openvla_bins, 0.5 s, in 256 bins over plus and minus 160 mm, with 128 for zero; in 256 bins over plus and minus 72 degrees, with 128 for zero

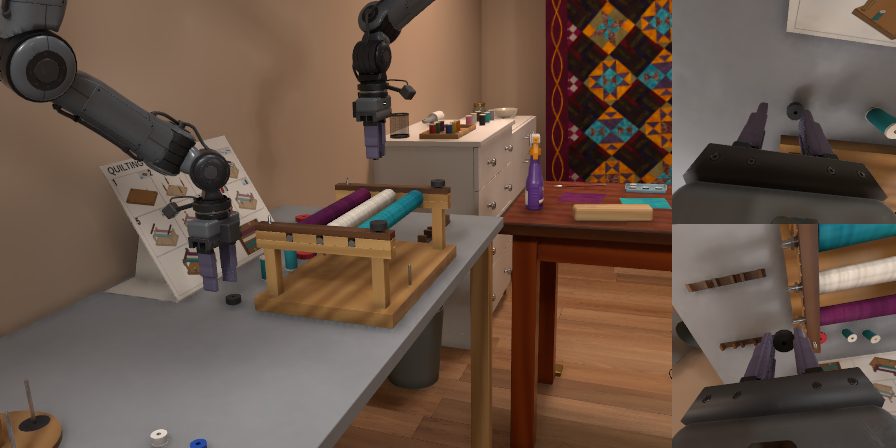R 90 -163 1485, 6 96 26, -42 26 -87, 29. L -216 104 1227, 6 97 25, 48 -25 84, 45. Base. Camera 1262, -6 -96 -26

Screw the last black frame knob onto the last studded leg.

132 127 129 128 128 128 1 144 130 137 128 122 127 122 128 128 128
